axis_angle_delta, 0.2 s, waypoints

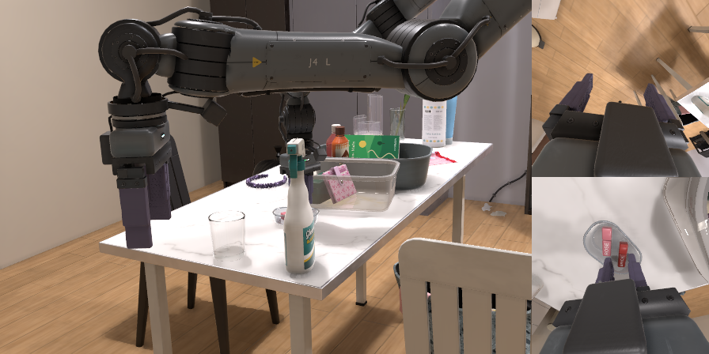R 467 -374 59, 0 0 -100, -72 -70 0, 28. L 644 400 267, 0 0 -100, 0 -100 0, 94. Base. Camera 449 1112 504, 7 -97 -25, -100 -6 -5

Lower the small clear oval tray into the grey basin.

right position: 0.4 -0.1 0.0; rotation: 0.00 0.00 1.00 8.5; gripper: 6.8
left position: 0.0 0.0 0.0
base: 0.0 0.0 0.0
